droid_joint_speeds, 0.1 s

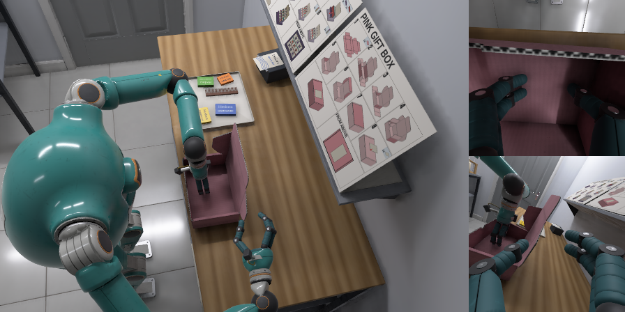R joints 37 58 -5 91 143 -71 -17, 492 -213 1045, 10 99 -2, 84 -8 54, 52, tips 0 -35 145, 12 34 146, -12 34 147. L joints 81 41 -67 118 68 -94 1, 388 48 840, 10 -1 -100, 1 100 -1, 58, tips 0 39 145, 12 -36 146, -12 -37 146. Torso joints 446. Base. Camera 282 -591 2120, 16 49 -86, 97 -22 7

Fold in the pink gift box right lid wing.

[0.13, -0.19, -0.21, 0.28, -0.25, 0.37, 0.21, 0.58, 0.000, 0.000, 0.000, 0.000, 0.000, 0.000, 0.000, 0.000, 0.000, 0.00, 0.00, 0.00, 0.00, 0.00, 0.00, 0.00, 0.51, 0.000, 0.000, 0.000, 0.000, 0.000, 0.000, 0.000, 0.000, 0.000, 0.000, 0.000, 0.000, 0.00]
